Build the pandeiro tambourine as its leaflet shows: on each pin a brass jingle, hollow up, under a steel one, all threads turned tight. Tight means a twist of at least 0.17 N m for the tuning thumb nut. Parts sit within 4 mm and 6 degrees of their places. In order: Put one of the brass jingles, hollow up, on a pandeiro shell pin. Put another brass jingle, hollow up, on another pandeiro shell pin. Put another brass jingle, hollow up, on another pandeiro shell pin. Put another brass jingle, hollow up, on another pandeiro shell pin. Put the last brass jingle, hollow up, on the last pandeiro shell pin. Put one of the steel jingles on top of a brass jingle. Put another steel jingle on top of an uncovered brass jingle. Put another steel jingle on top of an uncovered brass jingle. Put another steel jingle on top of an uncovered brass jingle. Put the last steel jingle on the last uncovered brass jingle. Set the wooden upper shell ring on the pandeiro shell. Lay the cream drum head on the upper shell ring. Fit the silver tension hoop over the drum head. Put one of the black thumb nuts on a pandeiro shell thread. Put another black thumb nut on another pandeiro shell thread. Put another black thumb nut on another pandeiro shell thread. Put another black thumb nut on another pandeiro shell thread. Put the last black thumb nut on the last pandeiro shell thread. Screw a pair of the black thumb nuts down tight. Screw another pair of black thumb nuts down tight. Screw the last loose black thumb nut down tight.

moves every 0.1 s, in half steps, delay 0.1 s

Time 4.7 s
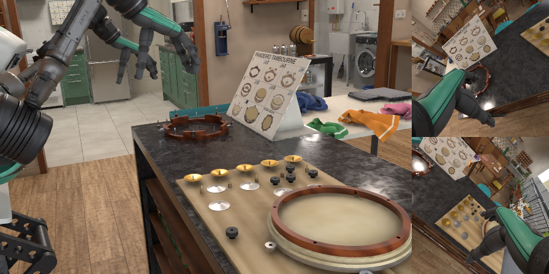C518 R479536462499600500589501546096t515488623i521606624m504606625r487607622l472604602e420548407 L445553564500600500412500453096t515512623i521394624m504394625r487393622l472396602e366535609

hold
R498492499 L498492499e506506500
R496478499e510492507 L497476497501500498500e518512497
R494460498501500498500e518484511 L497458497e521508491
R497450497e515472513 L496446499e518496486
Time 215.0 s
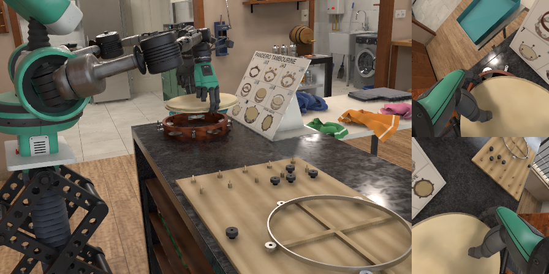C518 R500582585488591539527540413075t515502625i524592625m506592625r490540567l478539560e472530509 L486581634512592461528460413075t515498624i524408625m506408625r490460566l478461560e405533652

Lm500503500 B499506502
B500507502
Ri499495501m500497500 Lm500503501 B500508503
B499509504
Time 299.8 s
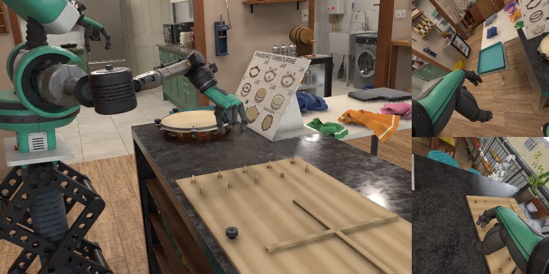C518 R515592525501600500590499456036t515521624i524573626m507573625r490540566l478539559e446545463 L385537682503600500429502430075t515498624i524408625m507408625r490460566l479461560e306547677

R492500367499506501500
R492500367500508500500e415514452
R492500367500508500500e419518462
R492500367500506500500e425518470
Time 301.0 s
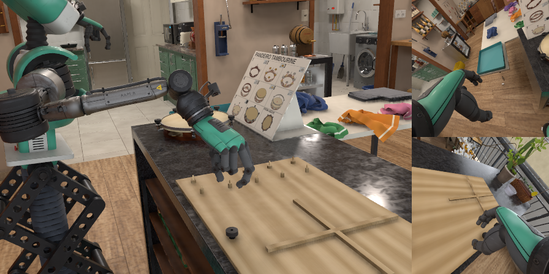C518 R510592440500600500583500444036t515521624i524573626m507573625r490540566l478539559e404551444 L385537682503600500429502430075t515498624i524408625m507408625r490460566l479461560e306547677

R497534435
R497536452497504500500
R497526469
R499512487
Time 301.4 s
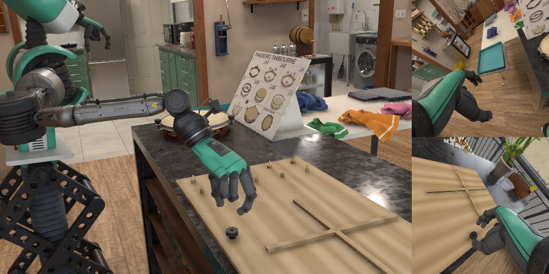C518 R509599425499600500581501441036t515521624i524573626m507573625r490540566l478539559e404552444 L385537682503600501429502430075t515498624i524408625m507408625r490460566l479461560e305547677

hold
hold
R500498500
hold
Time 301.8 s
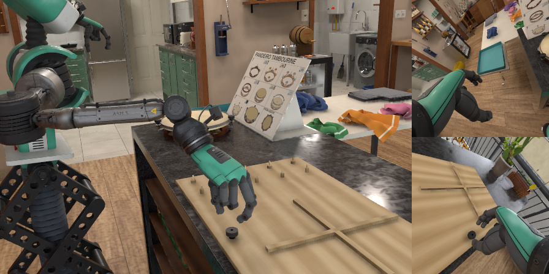C518 R508601423500600499580500441036t515521624i524573626m507573625r490540566l478539559e404552444 L385537682503600501429502430075t515498624i524408625m507408625r490460566l479461560e305547677

hold
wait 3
R500520497501500499500
R499540496
R499546496
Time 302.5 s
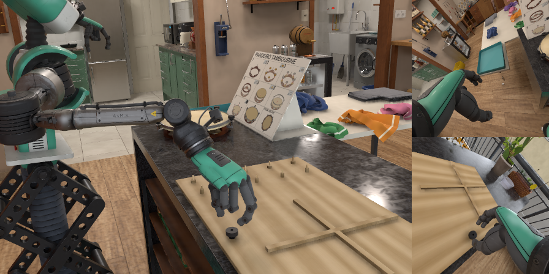C518 R508603423500600500580500441036t515521624i524573626m507573625r490540566l478539559e404552444 L385537683503600501429502430075t515498624i524408625m507408625r490460566l479461560e305547677

R500538497
R499520499
hold
R499500501
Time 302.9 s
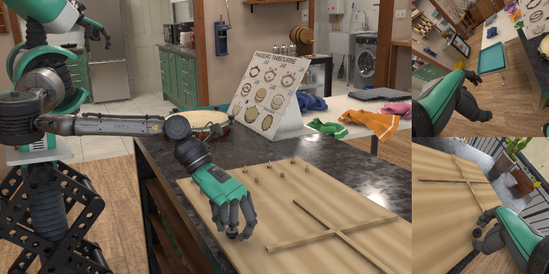C518 R508610422500600500580500441036t515521624i524573626m507573625r490540566l478539559e404552444 L385537682503600501429502430075t515498624i524408625m507408625r490460566l479461560e305547677

R500500500
Rt500502500i500496500m500498500
Rt500508500i500491500m500492500
R500500500t500511500i500488500m500489500
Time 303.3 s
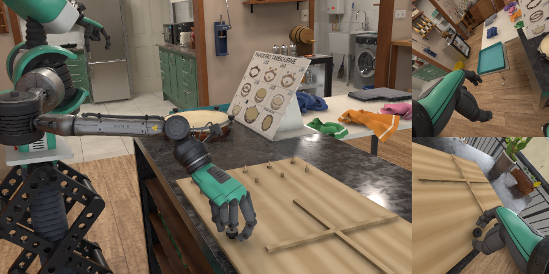C518 R508610422500600500580500441034t515522624i524571626m507572625r490540566l478539559e404552444 L385537682503600501429502430075t515498624i524408625m507408625r490460566l479461560e305547677

Rt500509500i500494500m500490500
Rt500503500i500496499m500495500
Ri499497499m500500499
Rt501506498i499495499m499499499r500501498l501500499
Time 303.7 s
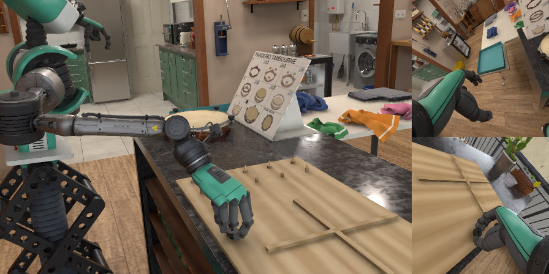C518 R508610422500600500580500441019t515529625i524563626m507563626r490540566l478539559e404552444 L385537682503600501429502430075t515498624i524408625m507408625r490460566l479461560e305547677

Rt501510497i499495499m499498499r500500497l501500497
Rm500497499r500500497
Rt501509497i499493498m500495498r500500497l501500497
Rt501509498r500500497
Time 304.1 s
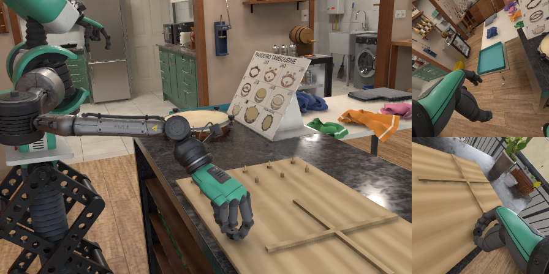C518 R508610422500600500580500441018t515530624i524562626m506564625r490540563l479539557e404552444 L385537682503600501429502430075t515498624i524408625m507408625r490460566l479461560e305547677

Rr500500497l500500498
Rr500500497l500500498
hold
Rt502511497m500496499r500501497l500501498
R500496500l500501498
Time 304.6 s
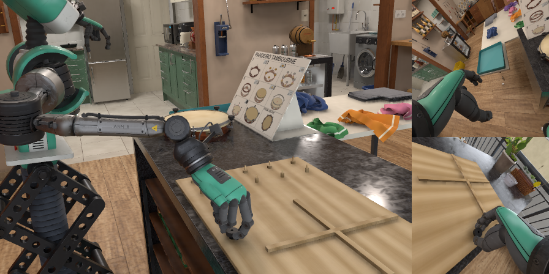C518 R508610422500600500580500441017t514530624i524562626m506563625r490540559l479539554e404552444 L385537682503600501429502430075t515498624i524408625m507408625r490460566l479461560e305547677

R499478501e497508500
R499458504500496500500m500495498r500501499l500501499
R499438513500486500500
R497426525500476500500
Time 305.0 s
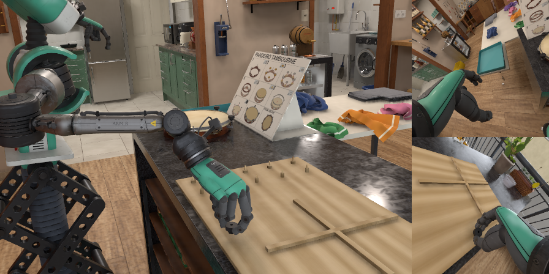C518 R508606423500600500581500441017t515530624i524562626m506563625r490541557l479541552e403553444 L385537682502600501429502430075t515498624i524408625m507408625r490460566l479461560e306547677

R493434547500472500500r499501499l500501499
R491448568500468500500
R489468593500462500500e483508500
R487486615500458500500e480510500
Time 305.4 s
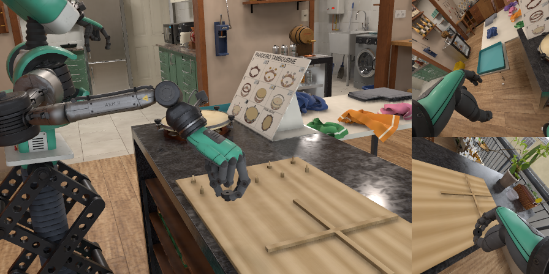C518 R507592432501600500591499459017t515530624i524562626m506563625r490542556l478542551e400552444 L385537682503600501429502430075t515498624i524408625m507408625r490460566l479461560e306547677

R486496624501456501500e486506500
R483498627501456501500e492502500
R483502627501458501500e500502500
R484502629501458501500e511502500
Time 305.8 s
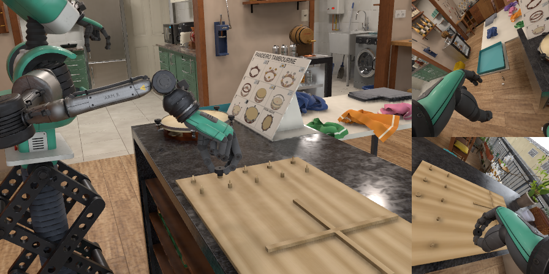C518 R504590458501600500599499489017t515530624i524562626m506563625r490542556l478542551e397553444 L385537682503600501429502430075t515498624i524408625m507408625r490460566l479461560e306547677

R486502627501458501500e521500501
R486502627500458500500e525498500
R484502629500458500500e537496503
R484498629501458501500e545492503
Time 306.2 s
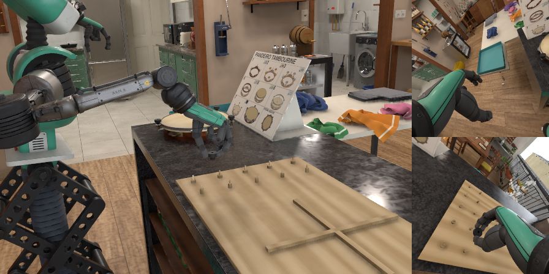C518 R500590485500600500598500520017t515530624i524562626m506563625r490542556l478542551e400553444 L385537682502600501429502430075t515498624i524408625m507408625r490460566l479461560e306548677

R483500627501458501500e554492506
R484500626500458500500e561490510
R484500626500460500500e569488516
R486500627503460500500
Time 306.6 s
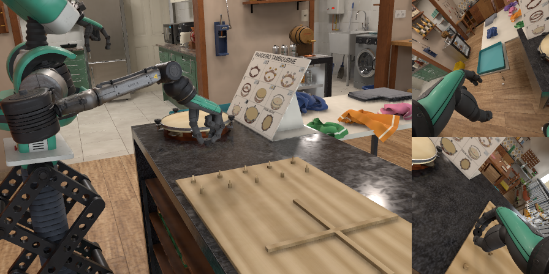C518 R496590513500600499587500550017t515530624i524562626m506563625r490542556l478542551e412551445 L385537682503600501429502430075t515498624i524408625m507408625r490460566l479461560e306547677

R486500627503458500500
R483500627501458501500
R483498627500458500500
R484498626501458499500
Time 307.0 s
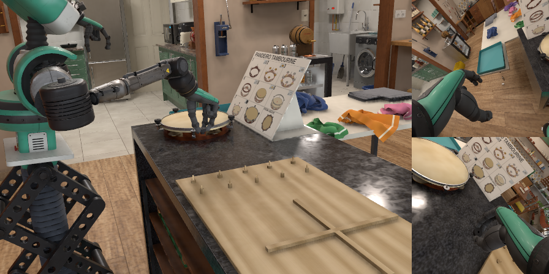C518 R493590540500600500567501574017t515530624i524562626m506563625r490542556l478542551e430547452 L385537682503600501429502430075t515498624i524408625m507408625r490460566l479461560e306548677

R484500626503458500500
R484500626503460500500e585482579
R486504619501462499500e573480579
R487506603501466499500
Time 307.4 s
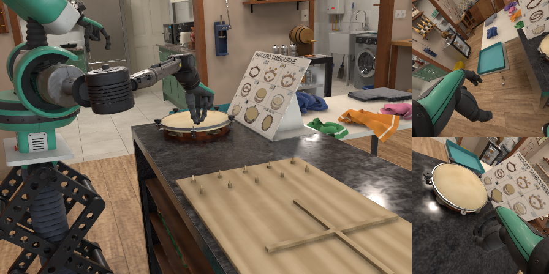C518 R489591567499600500541501591017t515530624i524562626m506563625r490542556l478542551e449544467 L385537682502600501429502430075t515498624i524408625m507408625r490460566l479461560e306547677

R490510578501474499500
R493510552501484499500
R497504525503492500500
hold
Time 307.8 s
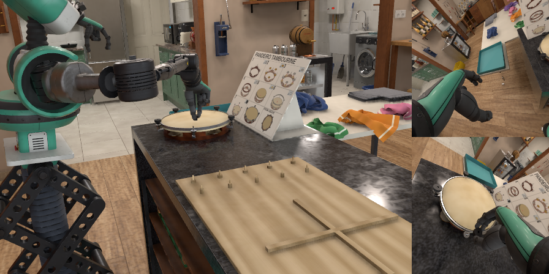C518 R487593585500600499522501598017t515530624i524562626m506563625r490542556l478542551e460542480 L385537683502600501429502430075t515498624i524408625m507408625r490460566l479461560e306547677

hold
hold
hold
hold
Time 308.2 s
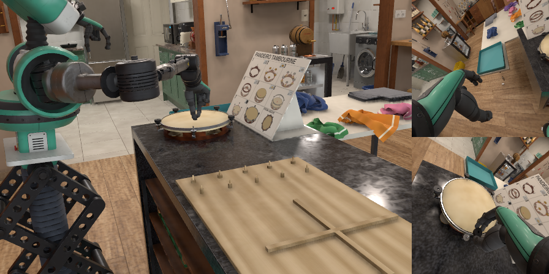C518 R486593586500600500521500598017t515530624i524562626m506563625r490542556l478542551e460542481 L385537682503600501429502430075t515498624i524408625m507408625r490460566l479461560e306547677

hold
R494506494
R487514490
R487518490
R492514494
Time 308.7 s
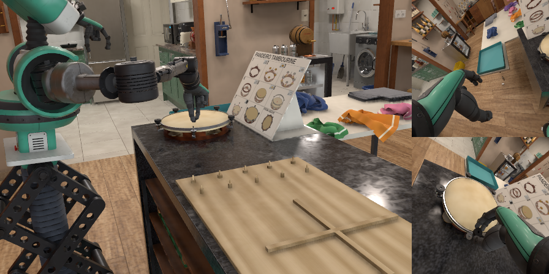C518 R485595584500600500521500598017t515530624i524562626m506563625r490542556l478542551e459543480 L385537682503600501429502430075t515498624i524408625m507408625r490460566l479461560e306547677

R496508499
hold
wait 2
R500502500
R500506500
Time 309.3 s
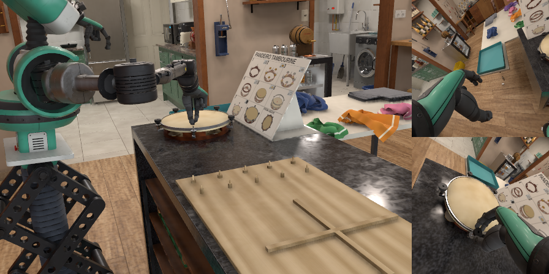C518 R484596584500600501521500598017t515530624i524562626m506563625r490542556l478542551e459543479 L385537683503600501429502430075t515498624i524408625m507408625r490460566l479461560e306547677

R500510500
R500510500
R500510500
R500510500
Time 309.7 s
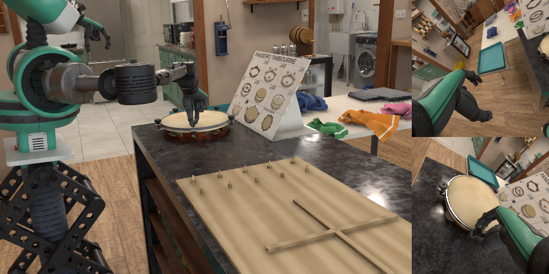C518 R484598584500600500521500598017t515530624i524562626m506563625r490542556l478542551e459544479 L385537682503600501429502430075t515498624i524408625m507408625r490460566l479461560e306547677

R500510500
R500510500
R500508500
hold
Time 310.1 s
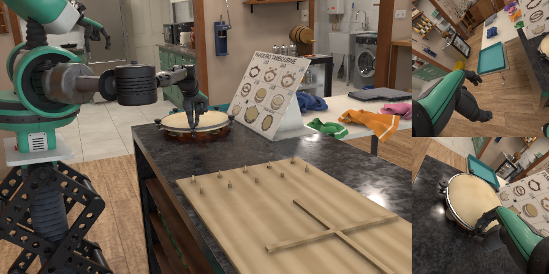C518 R484601584500600501521500598017t515530624i524562626m506563625r490542556l478542551e459545479 L385537682503600501429502430075t515498624i524408625m507408625r490460566l479461560e306547677

R499502499
hold
hold
R500502497499536501500
R500502497499572501500
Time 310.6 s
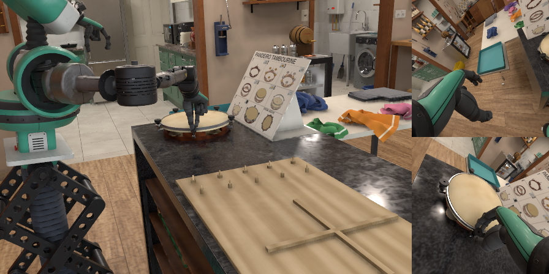C518 R484601584500600500524500597017t515530624i524562626m506563625r490542556l478542551e459545479 L385537683503600501429502430075t515498624i524408625m507408625r490460566l479461560e306547677

R499502499500588500500
R499500499501596499500i498492498r500501500
R499500499501602499500
R500502500500608500500e535494578
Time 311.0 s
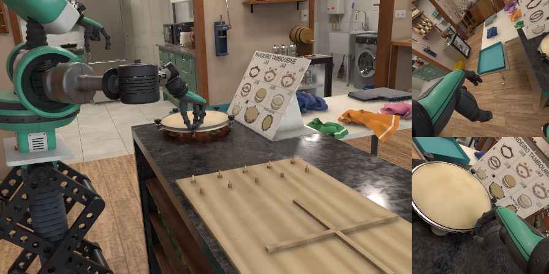C518 R484601584500600501579500562017t514531624i524562626m506563625r490543556l478542551e460544482 L385537683503600501429502430075t515498624i524408625m507408625r490460566l479461560e306547677

R497502500500612500500
R497500500499612499500
R497500500497598500500e522502599
R497500500497558500500
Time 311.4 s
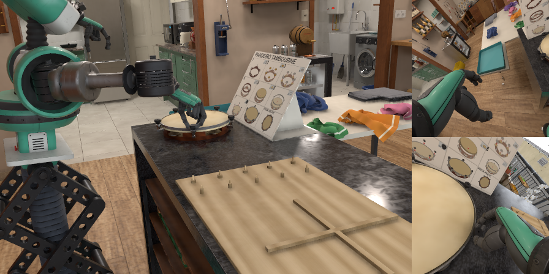C518 R484601584500600501599500487017t514531624i524562626m506563625r490543556l478542551e467544500 L385537683502600501429502430075t515498624i524408625m507408625r490460566l479461560e306548677

hold
hold
R499500499500500500500
hold
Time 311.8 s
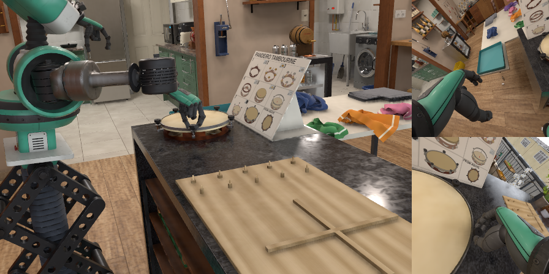C518 R484601584501600500596499471017t515531624i524562626m506563625r490543556l478542551e469544507 L385537682502600501429502430075t515498624i524408625m507408625r490460566l479461560e306547677

hold
Rt501507498i499495498m500497499 Lt500495500i500504500m500504500
Rt500502500i500499500m500499500 Lt500489500i500509500m500510500
Rt500499500i500501500m500501500 Lt500487500i500512500m500512500
Rt500499500i500501500m500501500 Lt500487500i500512500m500512500
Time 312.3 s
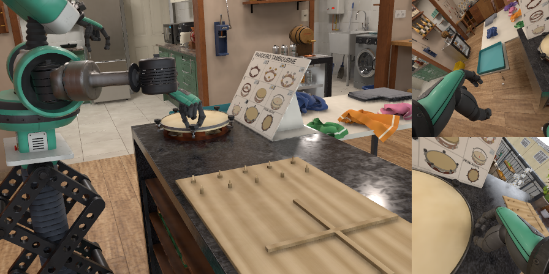C518 R484601584501600500596499471018t514530624i524563626m506563625r490543556l478542551e469544507 L385537682503600501429502430061t515491624i524414625m507415625r490460566l479461560e306547677

Rt500498500i500502500m500502500 Lt500499500i500503500m500504500
Rt500497500i500503500m500503500 Lt500495500i500502500m500502500r500500499l500500499
Rt500493500i500509500m500507500r500499502l500499501 Lt500499500i500503500m500503500r500500499l501500500
Rt501493500i499509499m500507500r500498504l501497503 Lt500497500i500505500m500505500r500499500
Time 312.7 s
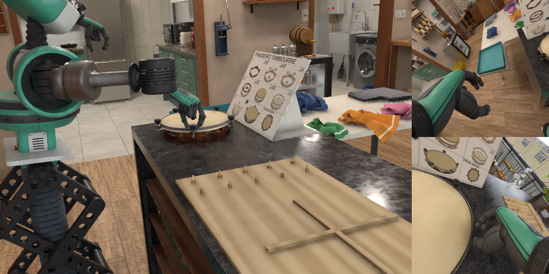C518 R484601584501600500596499471024t514527624i524566626m506567625r490543556l478542551e469544507 L385537683503600501429502430047t515484624i524422625m507422625r490460566l478461559e306547677

Ri499506499r500499503l500499504 Lt500500501i500502500m500501500r500500501
Rr500499506l500499503 Lt500492499i499504499m500503499r500500499l500500499
Rl501499505 Lt500498500i500502500m500501500r500501500l499500500
Rr500499505 Lt500495499i500503500m500503500r500500499
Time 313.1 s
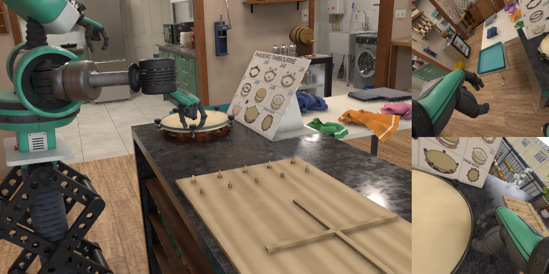C518 R484601584501600500596499471037t515521624i524573625m506573625r490541562l478540555e469544507 L385537682503600501429502430037t515479624i523427625m507427625r490460566l479461559e306547677

Rr500500502l501500504 Lt500501501i500499501m500499501r500500501
Rr500500502 Lt500501500i500499500m500500501l501500500
R500494500 L501502499500498500500i500499500
R499472501 L506508497500494500500
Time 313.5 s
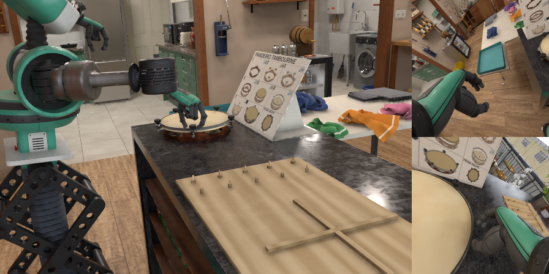C518 R484601584501600500596499470037t515521624i523573625m506573625r490540566l479539559e469544507 L385537682503600501429502430037t515479624i524427626m507427626r490460566l479461560e306547677

R497456503500492500500 L513516496500488500500i500501500
R494456506500468500500 L518526493500482500500
R493466510500444500500 L524536490500474500500
R490474516500428500500e489488449 L531546489500468500500
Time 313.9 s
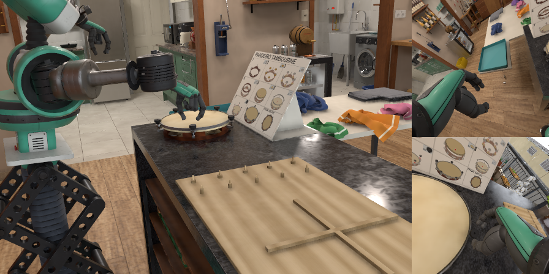C518 R483593585501600500599499486037t515521624i523573625m506573625r490540566l479539560e468542505 L388542681502600501437502423037t515479624i524427625m507427626r490460566l479461560e306547677

R487480521503422500500e486492446 L537552486500464500500
R487488524503420500500e485498448 L540556486500462500500
R487492524501418499500 L541556487503460500500
R486494523501418499500 L540556486503460500500
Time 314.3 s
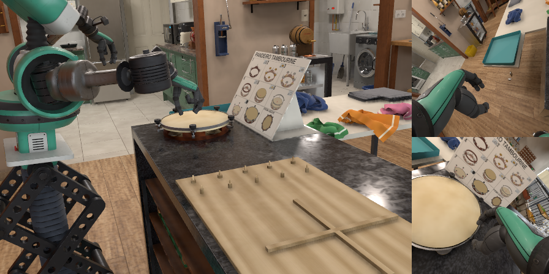C518 R480589590500600501590499543037t515521624i523573625m506573625r490540566l479539560e466540494 L396553679502600501460502408037t515479624i524428625m507427626r490460566l479461560e312544680

R486498520501418501500 L540558486500460500500
R487498521501422501500 L540556486500460500500e565472517
R489500523503424500500 L540554486500462500500e565460511
R487500524503422500500 L538552487500462500500e568452506
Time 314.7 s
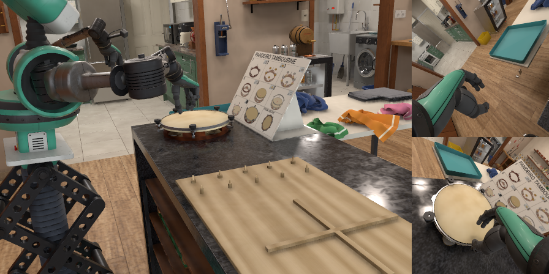C518 R477589595500600501551499586037t515521624i523573625m506573625r490540566l479539560e463542488 L405566676501600503489503401037t515479624i524428625m507427626r490460566l479461560e325539685

R484502524501420501500 L538556487500460500500e574456503
R486500525501420501500 L538556487500460500500e576462500
R484502527503420503500 L540556486500460500500e582464494
R484500527501418501500 L540552486500460500500e585460486
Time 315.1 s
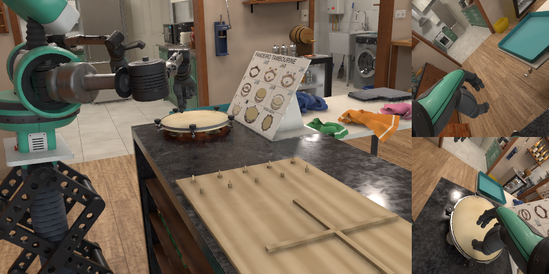C518 R474589600499600502494498600037t515521624i523573625m506573625r490540566l479539560e465544491 L413578673499600503518503402037t515479624i524428625m507427626r490460566l479461560e341529686

R483500525503418500500 L540544486500460500500e582468483
R483502525503418500500 L538534487500464500500e574482483
R483504528503418500500 L535526487500470500500e564486482
R483504528500422500500 L535520487500476500500e558484479
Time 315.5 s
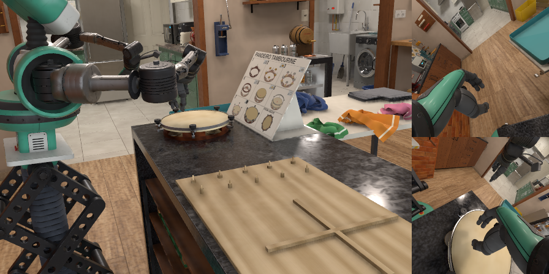C518 R471589605497600502438497578037t515521624i523573625m506573625r490540566l479539560e468548505 L422587670498600503545504411037t515479624i524428625m507427626r490460566l479461560e359523682

R484502524500428500500 L534514489499478499500e551490480
R487502518501444499500 L527508490499484499500e538496484
R492502511501464499500 L518504493500490500500
R496500504499482499500 L507500496501494499500
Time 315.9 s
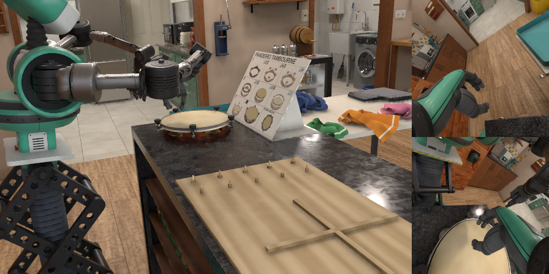C518 R468590610496600502409496541037t515521624i523573625m506573625r490540566l479539560e469549523 L428590668498600503557503418037t515479624i524428625m507427626r490460566l479461560e370521678

L503498497
R499498499500500500500
hold
R500500500 B500500499
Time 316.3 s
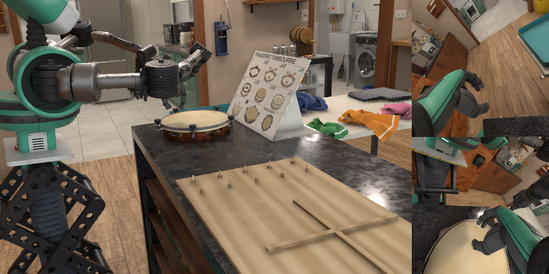C518 R468590610497600501407496537037t515521624i523573625m506573625r490540566l479539560e469549526 L429590667498600503559504419037t515479624i524428625m507427626r490460566l479461560e371521678

B502501490
B506503473
B510504456
B513505445
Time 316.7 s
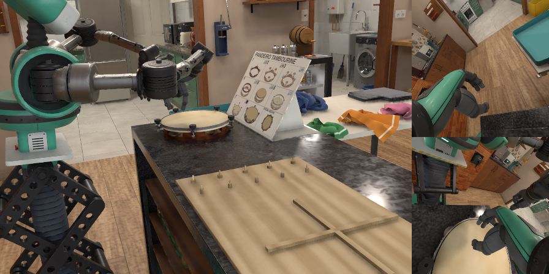C518 R471590606497600501409497542037t515521624i523573625m506573625r490540566l479539560e468550523 L435589665499600503554503416037t515479624i524428625m507427626r490460566l479461560e376521678

B514506439
B514506440
B512504448
L496498499 B509503461
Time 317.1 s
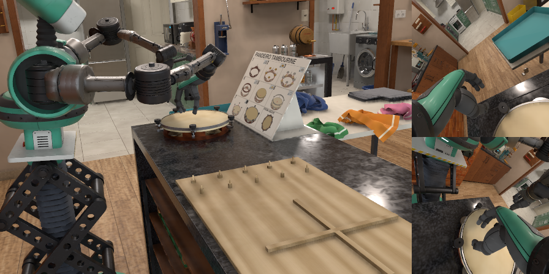C518 R482590591497600502418496557037t515521624i523573625m506573625r490540566l479539560e464550510 L457590656499600503539504408037t515479624i524428625m507427626r490460566l479461560e400521679

B504502479
hold
hold
hold
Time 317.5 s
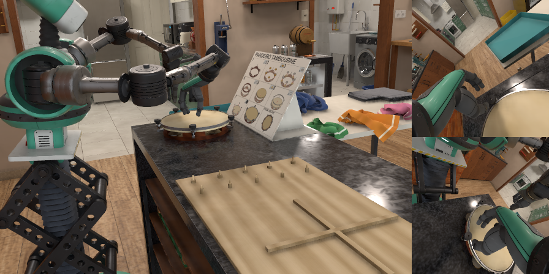C518 R484590586497600502421496562037t515521624i523573625m506573625r490540566l479539560e462550505 L463590652499600504534504406037t515479624i524428625m507427626r490460566l479461560e410521677

hold
hold
hold
hold
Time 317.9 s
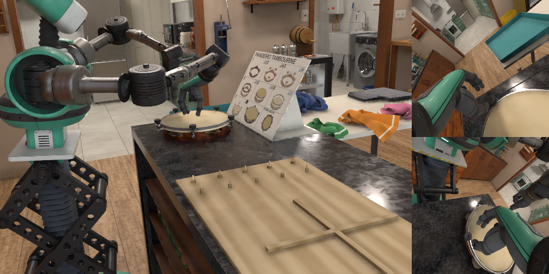C518 R484590586497600502421496561037t515521624i523573625m506573625r490540566l479539560e462550505 L463590652499600503534504406037t515479624i524428625m507427626r490460566l479461560e410521678

hold
hold
R501514494 L504512497
R501526489 L507526495
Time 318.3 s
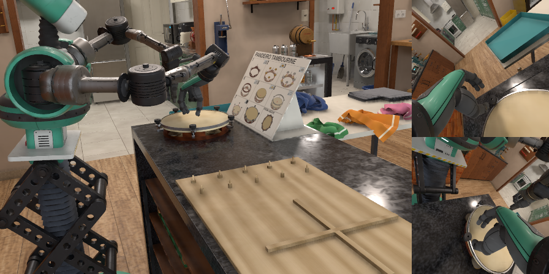C518 R484590586497600502421496561037t515521624i523573625m506573625r490540566l479539560e462550505 L463590652499600503534503406037t515479624i524428625m507427626r490460566l479461560e410521678

R501532487 L506530494
R500532491 L505528496500502500500
R498528495 L502526496
R499522497 L500520500
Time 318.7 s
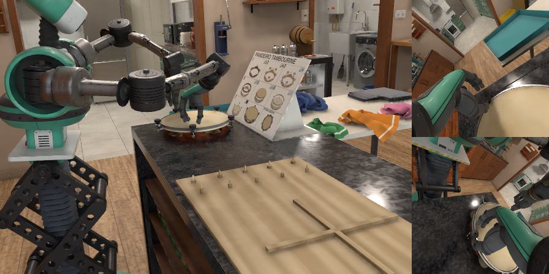C518 R484597584497600502421496561037t515521624i523573625m506573625r490540566l479539560e461553503 L464596651499600504533504406037t515479624i524428625m507427626r490460566l479461560e413523677

R500512500 L497512501
R500504500
hold
L500498500
hold
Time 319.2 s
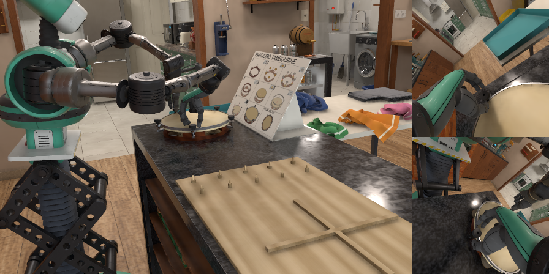C518 R484599584497600502421496561037t515521624i523573625m506573625r490540566l479539560e461554503 L464599651499600504533504406037t515479624i524428625m507427626r490460566l479461560e413524677

hold
R499500497500502500500t500505500i500495500m500494500 L503500499t500495500i500506500m500507499
Rt500511500i500490500m500489500 Lt500490500i500511500m500512499
Rt500511500i500489500m500489500 Lt500489500i500511500m500511500
Rt500502500i500499500m500499500 Lt500494500i500506500m500505500
